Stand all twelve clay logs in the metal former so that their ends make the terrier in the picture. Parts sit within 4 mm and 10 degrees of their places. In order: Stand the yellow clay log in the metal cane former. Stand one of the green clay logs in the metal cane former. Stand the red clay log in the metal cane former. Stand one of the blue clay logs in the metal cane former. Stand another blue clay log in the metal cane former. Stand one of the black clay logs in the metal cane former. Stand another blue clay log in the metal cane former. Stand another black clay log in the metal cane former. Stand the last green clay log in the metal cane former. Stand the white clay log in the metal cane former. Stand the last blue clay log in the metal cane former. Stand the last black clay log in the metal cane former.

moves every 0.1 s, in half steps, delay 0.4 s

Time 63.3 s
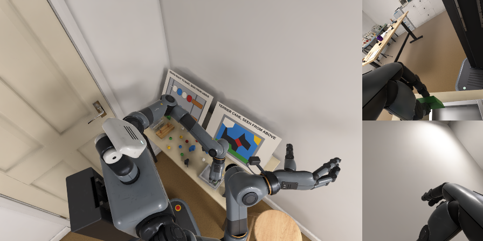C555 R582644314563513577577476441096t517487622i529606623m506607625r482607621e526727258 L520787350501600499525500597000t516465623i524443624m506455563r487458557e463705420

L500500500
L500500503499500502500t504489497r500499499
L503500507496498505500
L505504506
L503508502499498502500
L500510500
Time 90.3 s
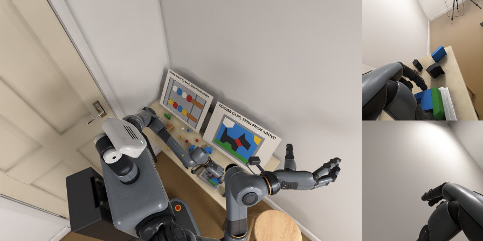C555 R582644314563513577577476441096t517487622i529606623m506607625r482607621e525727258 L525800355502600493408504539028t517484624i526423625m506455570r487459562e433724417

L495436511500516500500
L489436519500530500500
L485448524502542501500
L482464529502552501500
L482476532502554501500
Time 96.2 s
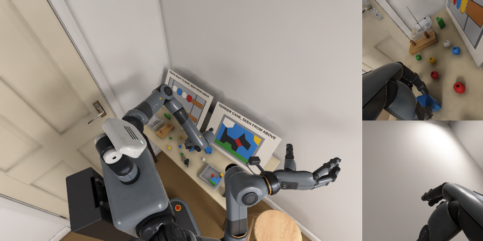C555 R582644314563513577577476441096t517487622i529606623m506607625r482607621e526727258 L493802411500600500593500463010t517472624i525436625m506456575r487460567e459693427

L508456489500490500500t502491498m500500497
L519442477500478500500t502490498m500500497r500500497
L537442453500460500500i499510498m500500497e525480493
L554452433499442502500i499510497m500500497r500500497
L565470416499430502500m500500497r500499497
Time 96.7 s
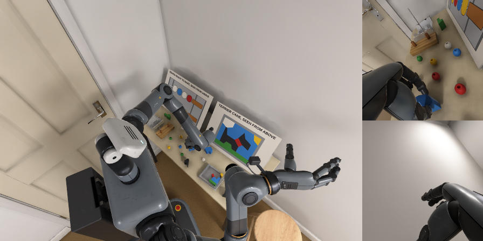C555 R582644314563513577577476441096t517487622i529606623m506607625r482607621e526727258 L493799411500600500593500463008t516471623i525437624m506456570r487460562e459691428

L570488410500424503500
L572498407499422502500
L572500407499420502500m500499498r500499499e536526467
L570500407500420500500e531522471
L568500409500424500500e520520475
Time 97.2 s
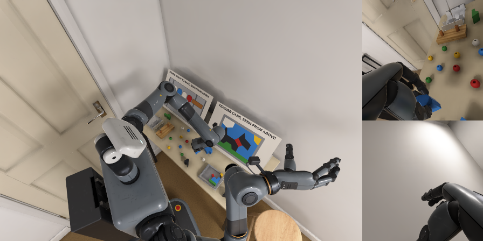C555 R582644314563513577577476441096t517487622i529606623m506607625r482607621e526727258 L504786397501600500600499504008t516470623i525437624m506456566r487459558e465688426

L558506423498436499500e515520479
L544512443498450499500e513518482
L527516466498468499500
L512514484498486499500
L504508495
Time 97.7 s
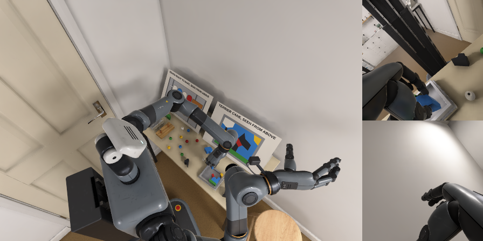C555 R582644314563513577577476441096t517487622i529606623m506607625r482607621e526727258 L523786372499600501572500570008t516471623i525437624m506455563r487458556e474695417

hold
hold
hold
L499500502500498497500
L496500502t503490497r500499500
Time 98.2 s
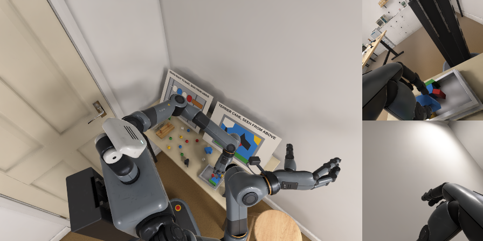C555 R582644314563513577577476441096t517487622i529606623m506607625r482607621e526727258 L530789364499600500552500585008t516471623i525437624m506455563r486458556e476699414

L496502502500500497500
L497508500500500497500
L500512500
L500512500
L500510497
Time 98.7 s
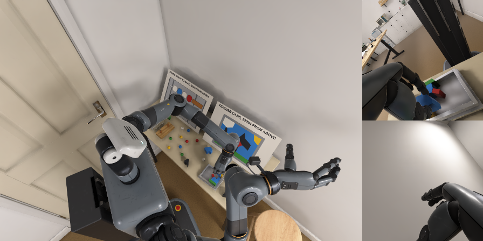C555 R582644314563513577577476441096t517487622i529606623m506607625r482607621e526727258 L530789364501600500551500586008t516471623i525437624m506455563r486457556e475699415

L501510496500498500500
L501510496500496500500
L501510496
L501510496500498500500
L501510498
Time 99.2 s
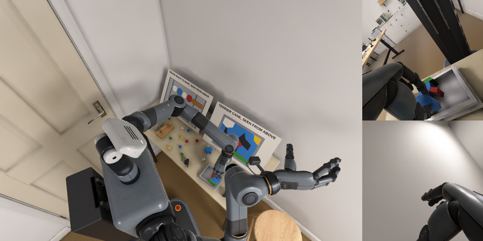C555 R582644314563513577577476441096t517487622i529606623m506607625r482607621e526727258 L530792364502600499551499586008t517471623i525437624m506455563r486457556e475700414

L500512500
L500512500
L500510500
L500510500
L500510500501500496500
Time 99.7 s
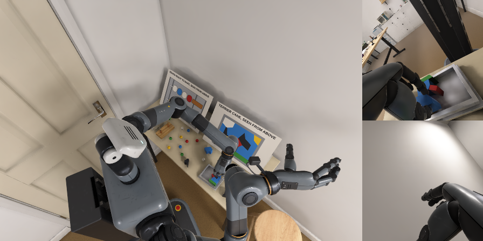C555 R582644314563513577577476441096t517487622i529606623m506607625r482607621e526727258 L530795363502600500550500587008t517471623i525437624m506455563r486457556e476702413

L501510498501504491500
L501508498503504490500
L500506500501502491500
hold
L500502500
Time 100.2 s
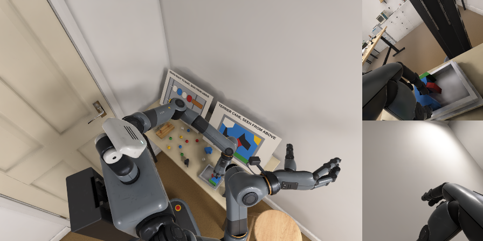C555 R582644314563513577577476441096t517487622i529606623m506607625r482607621e526727258 L530798363504600500550498587008t517471623i525437624m506455563r486457556e475704412

L500504500
hold
L500498500
hold
hold
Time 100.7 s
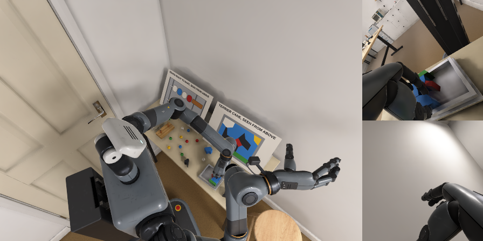C555 R582644314563513577577476441096t517487622i529606623m506607625r482607621e526727258 L531799363509600501551495586008t517471623i525437624m506455563r486457556e474704413

hold
hold
hold
Lt502494499i500506499
Lt500499500i500501500
Lt500501500i500499500
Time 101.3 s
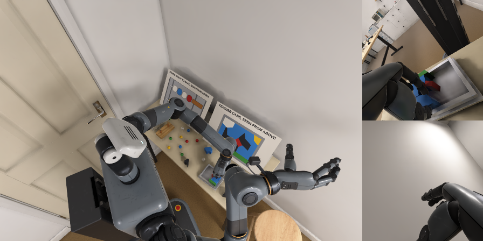C555 R582644314563513577577476441096t517487622i529606623m506607625r482607621e526727258 L531799363508600501551495586008t517471623i525437624m506455563r486457556e474704413

Lt500501500i500499500
Lt500502500i500498500
Lt500502500i500498500
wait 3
Li500499500
hold
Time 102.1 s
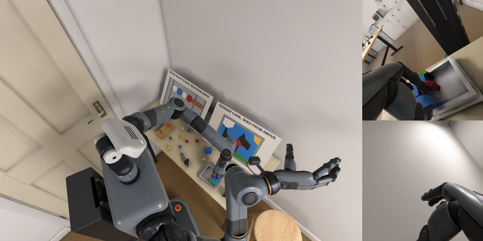C555 R582644314563513577577476441096t517487622i529606623m506607625r482607621e526727258 L531799363509600501551495586012t516474623i525434625m506455563r486457556e474704413

Li500498500
L500496500
L500488500
L500476500
L501464498500498500500t500501500m500501505r500502504
L502462494500490500500t500502500i500499500m500502507r500503506
L504474488500476500500m500501508r500502507
L506488482499460502500m500500506r500501506
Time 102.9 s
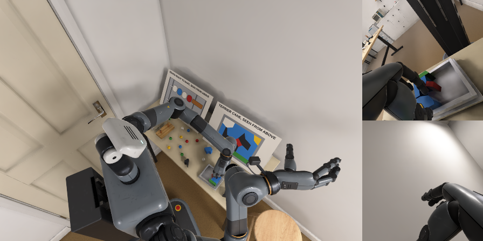C555 R582644314563513577577476441096t517487622i529606623m506607625r482607621e526727258 L531797363508600501551495586014t516475623i525432624m506455563r486457556e474703413

L507496473498444503500m500499505r500500504e484494515
L508500469498434503500r500500503e483490517
L509500467498434503500m500500502
L508500469499438502500
L507500470499442502500
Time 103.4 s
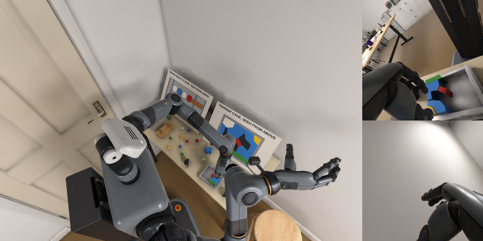C555 R582644314563513577577476441096t517487622i529606623m506607625r482607621e526727258 L532791360508600502530496595016t516476623i525431624m506457572r487460564e471700417

L507498473497446500500
L506500475497446500500
L506500472497446500500
L507500470497444500500
L509498470497440500500
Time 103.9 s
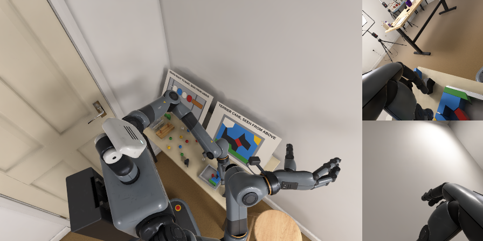C555 R582644314563513577577476441096t517487622i529606623m506607625r482607621e526727258 L534791352503600504473497596016t516476623i525431624m506456575r487460567e468698421

L509500470498436499500
L509502470498432499500
L509502470498428499500
L510506473498432499500
L508518476500444497500
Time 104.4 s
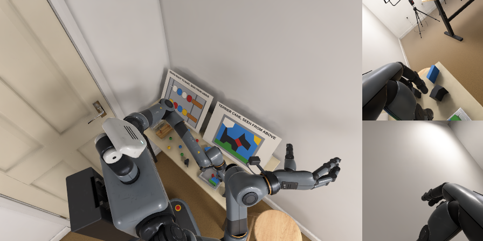C555 R582644314563513577577476441096t517487622i529606623m506607625r482607621e526727258 L536790344500600502428498569016t516476623i525431624m506456575r487460567e459711419

L506526482501460498500
L503526490501478498500
L501518498501490498500
L500508500
hold
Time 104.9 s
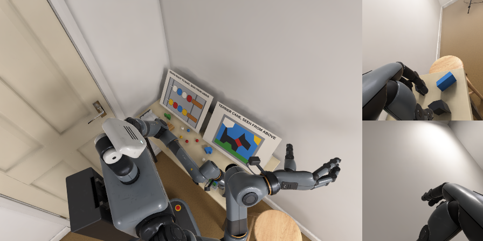C555 R582644314563513577577476441096t517487622i529606623m506607625r482607621e526727258 L538793336500600499402500519016t516476623i525431624m506456575r487460567e448733403

hold
hold
L499516502e502498501
L498530503500498503500
L498530503
L497522500500500500500
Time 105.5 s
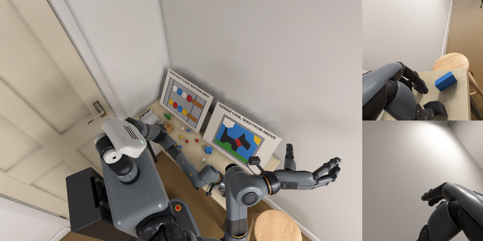C555 R582644314563513577577476441096t517487622i529606623m506607625r482607621e526727258 L539796335501600500401501512016t516476623i525431624m506456575r487460567e446737398

L498514499
L500508500
L500504500
hold
hold
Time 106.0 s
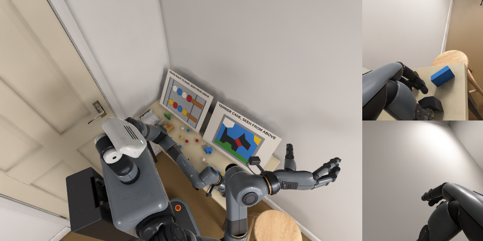C555 R582644314563513577577476441096t517487622i529606623m506607625r482607621e526727258 L538802336500600500401500511016t516476623i525431624m506456575r487460567e446738397

hold
Lt501496500i500503500
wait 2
Lt500497500i500503500
Lt500497500i500503500
Li500503500
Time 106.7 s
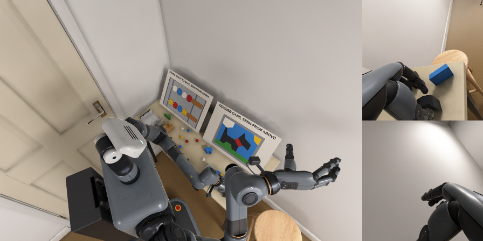C555 R582644314563513577577476441096t517487622i529606623m506607625r482607621e526727258 L538803336500600500401500511015t516476623i525432624m506456575r487460567e446738396

Lt500497500i500503500
Lt500497500i500503500
Li500503500
Lt500501500i500499500
Lt501496499i500504499m500500499r500500499
Lt501492498i500508497m500500497r500500497
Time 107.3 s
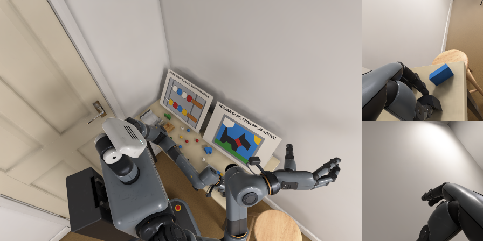C555 R582644314563513577577476441096t517487622i529606623m506607625r482607621e526727258 L538803336500600500401500511006t517469623i525438625m506456575r487460567e446738396

Lt501489497i499511496
Li499509497m500500497r500500497
L500492500t501490497i499509497m500500497r500500497
L500482500m500500497
L499466502500504500500m500500497r500500497
L498448506500514500500i499510497m500500497r500500497
L495438511500528500500
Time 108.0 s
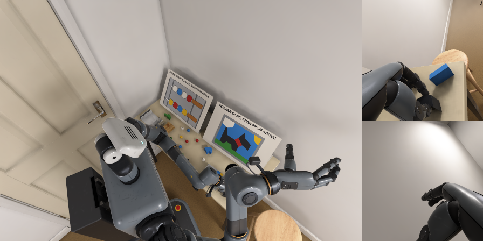C555 R582644314563513577577476441096t517487622i529606623m506607625r482607621e526727258 L538803336500600500401500511003t516468623i525440624m506456571r487460563e446738396

L492444519500546500500t503491498m500500497r500499497e520442571
L489458522500562500500e529422580
L487476525500570500500
L488488526499574502500m500499498r500499499
L488496526499572502500
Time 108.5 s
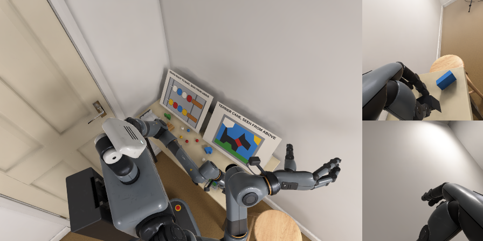C555 R582644314563513577577476441096t517487622i529606623m506607625r482607621e526727258 L537791337500600500404500526003t516467623i525440624m506456567r487459559e447734403

L488498526497564500500
L490500525497560500500
L490502525500558500500
L492500524500556500500
L491500523502558501500
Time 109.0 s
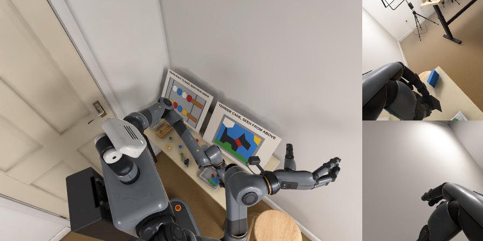C555 R582644314563513577577476441096t517487622i529606623m506607625r482607621e526727258 L534786344500600501439500579004t516468623i525440624m506455564r487458557e457710420

L489500522500562500500
L488500523499568502500
L488500526499572502500
L488500526499572502500
L488502526502572501500
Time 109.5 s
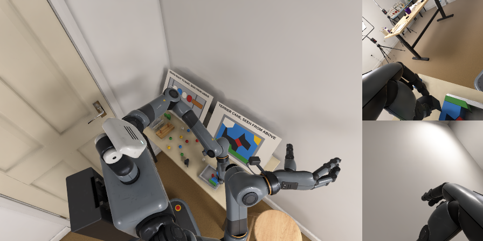C555 R582644314563513577577476441096t517487622i529606623m506607625r482607621e526727258 L531786351501600501488499599004t516468623i525440624m506455564r487458557e468695421

L490504525502568501500
L490508520502556501500e529500474
L492512514502538501500e522498479
L497512508500520500500
L498510503
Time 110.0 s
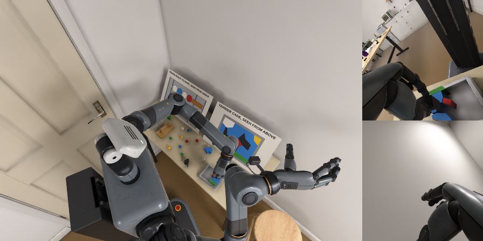C555 R582644314563513577577476441096t517487622i529606623m506607625r482607621e526727258 L528786358501600500551500586004t516468623i525440624m506455564r487458557e474698416

L499504502502502501500
hold
hold
hold
L502500501499500504500
